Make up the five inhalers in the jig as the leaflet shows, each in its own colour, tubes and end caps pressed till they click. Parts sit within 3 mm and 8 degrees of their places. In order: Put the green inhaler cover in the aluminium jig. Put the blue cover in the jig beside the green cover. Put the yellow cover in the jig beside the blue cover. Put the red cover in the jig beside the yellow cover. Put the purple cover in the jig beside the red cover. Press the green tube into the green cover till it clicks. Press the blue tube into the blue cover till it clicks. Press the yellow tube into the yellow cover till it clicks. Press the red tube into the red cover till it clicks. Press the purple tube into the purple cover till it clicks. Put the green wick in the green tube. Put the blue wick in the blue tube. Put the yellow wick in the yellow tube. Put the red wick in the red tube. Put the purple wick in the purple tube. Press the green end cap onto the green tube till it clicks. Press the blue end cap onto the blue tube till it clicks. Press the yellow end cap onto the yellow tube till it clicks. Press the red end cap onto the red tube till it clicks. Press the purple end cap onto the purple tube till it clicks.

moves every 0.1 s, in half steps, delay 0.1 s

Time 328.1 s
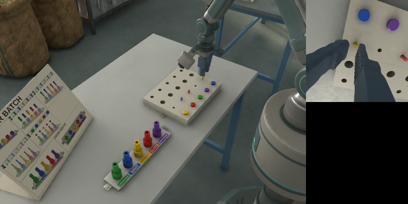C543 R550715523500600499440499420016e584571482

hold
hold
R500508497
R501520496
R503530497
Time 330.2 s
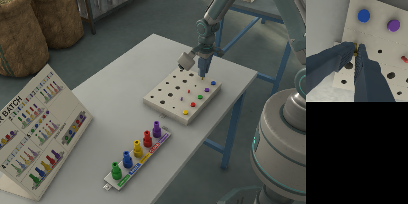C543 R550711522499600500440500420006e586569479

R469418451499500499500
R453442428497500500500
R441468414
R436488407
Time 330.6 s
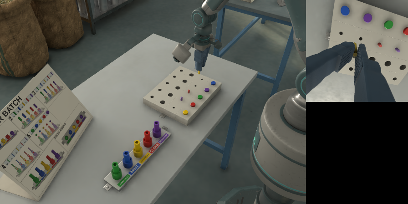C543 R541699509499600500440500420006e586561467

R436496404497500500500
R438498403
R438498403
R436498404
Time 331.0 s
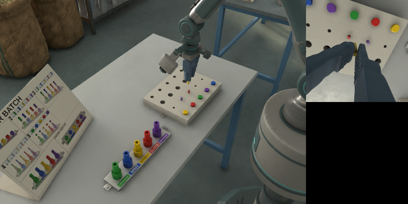C543 R527698489500600499440500420006e580561457

R436498404497498503500
R436498404
R436498407496500502500
R435500406
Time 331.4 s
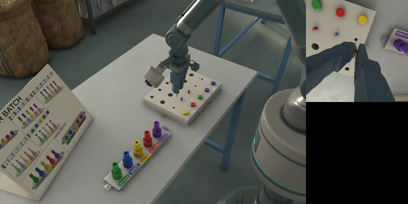C543 R514698469500600499440499420006e573562448

R435500406
R436498404
R438498406497500503500
R438500406
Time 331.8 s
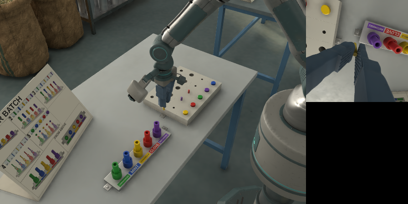C543 R500698449500600498440498420006e566565439

R436500407
R436500407496500502500
R438498408
R444500417
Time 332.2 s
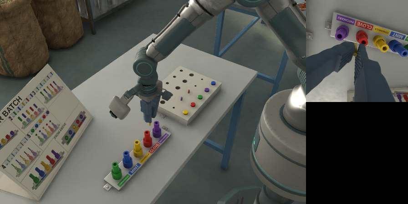C543 R487698430499600497440497420006e559570429

R453504428
R466510449
R478510468
R493506487
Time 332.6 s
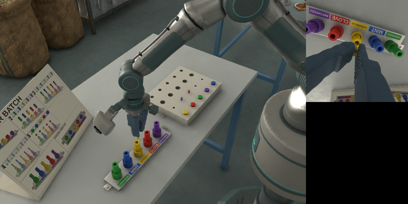C543 R479700418499600497440497420006e553576424

R500500497
hold
R501498501499500501500
hold
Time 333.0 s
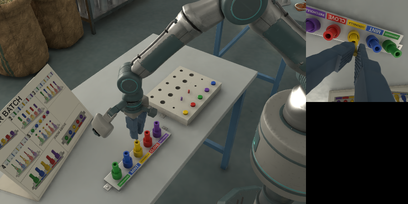C543 R478701417499600496440496420006e553576423

hold
R503498503500500503500
R503500503502500504500
R503502503
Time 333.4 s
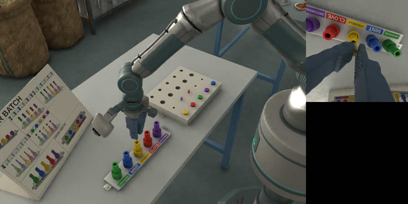C543 R478701417497600496440495420006e553576424

R503504500
R503506500
R503506500
R504508501
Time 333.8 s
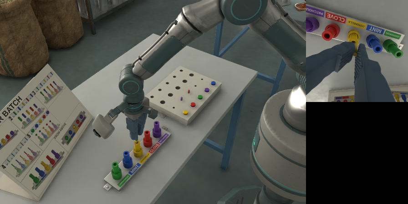C543 R478703417497600497440495420006e553576423

R503514503
R501524501
R503530500
R503524500
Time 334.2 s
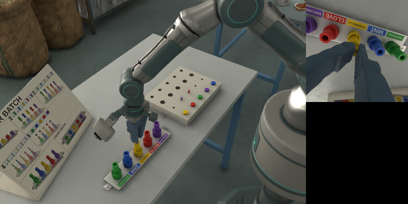C543 R478707417497600497440495420006e551578423

R503514500
R503504500
hold
hold
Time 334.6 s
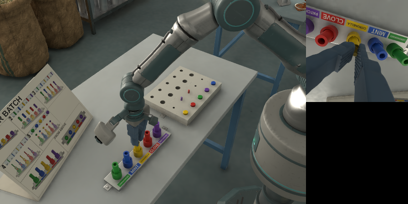C543 R478710417497600497440495420006e550580423

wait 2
R503498503
R504496504
R504496504
hold
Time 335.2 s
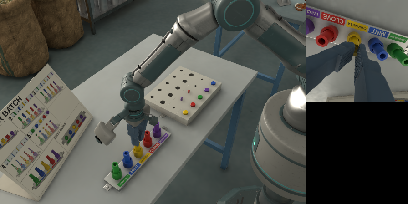C543 R478710417497600497440495420006e550580423

hold
R501498501500500500510
hold
hold
R504496501
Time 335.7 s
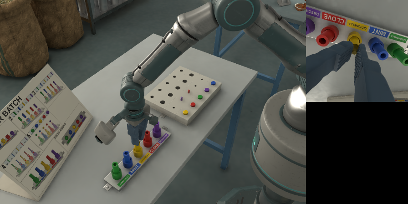C543 R478710418497600497440495420016e550580423

hold
hold
hold
R506482505
R512466517
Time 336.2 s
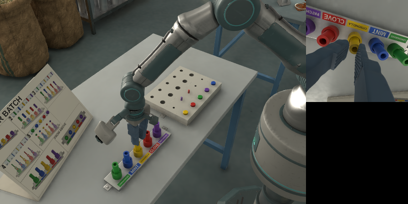C543 R479710418497600497440496420016e550579424

R528462540
R546474565
R558486582501500499500
R561492587
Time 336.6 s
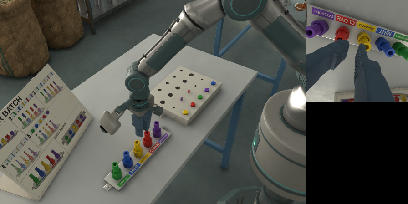C543 R485704428497600496440495420016e557572430

R562496589
R562498589501500499500
R562498589503500497500
R562498589
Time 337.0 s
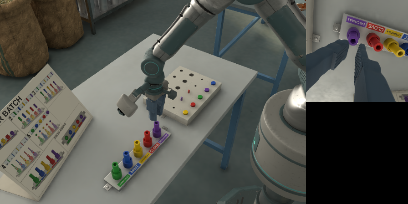C543 R497704446497600497441496420016e563568439

R562498589
R563498587503500497500
R561496587
R561498587
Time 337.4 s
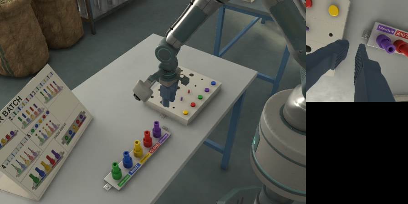C543 R510704465498600498441497420016e569565448

R562498589
R562498589504500498500
R561504587
R559514583
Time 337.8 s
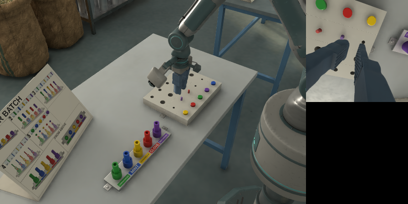C543 R523704484499600499441498419016e575564458

R550530569503502497500
R537542551
R519544529
R509534511
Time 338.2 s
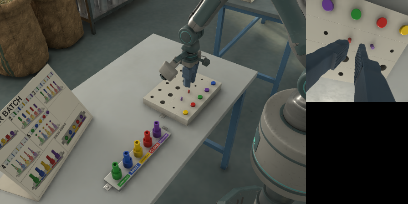C543 R532711498500600499440499420016e575568467

R503518500
hold
hold
hold
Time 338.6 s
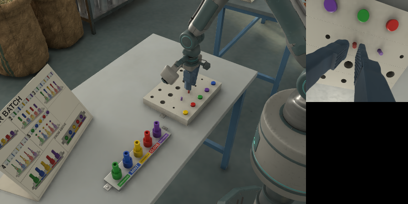C543 R532715498500600500440500420016e574569468

R501498499
hold
R500498497
hold
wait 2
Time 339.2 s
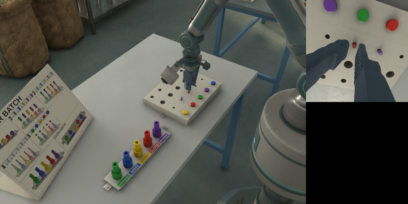C543 R532715498500600500440500420016e573570468

R500510497
R500520497
R501528499
R503530500
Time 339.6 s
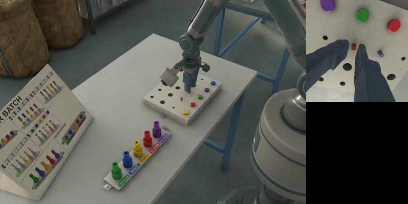C543 R532718498500600500440500420016e572571469

R504522501
R504510501
hold
hold
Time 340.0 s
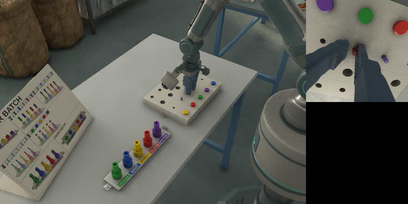C543 R533722499500600500440500420016e570574471

hold
R501498499500500500490
hold
hold
hold
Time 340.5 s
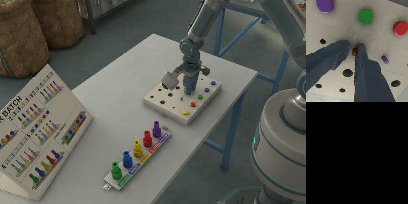C543 R533722499500600500440500420007e570574471

hold
hold
R501498499500500500497
hold
hold
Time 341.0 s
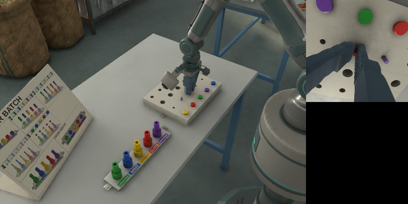C543 R532722498500600499440499420007e570574471

R501484499
R501466499
R498440496
R494426489
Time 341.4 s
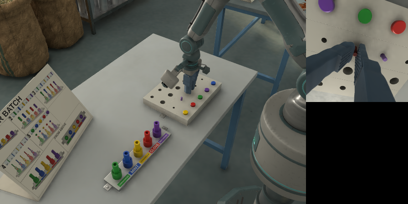C543 R532718498500600499440499420006e573570469

R476432458
R457448429
R444466411499500501500
R439480407
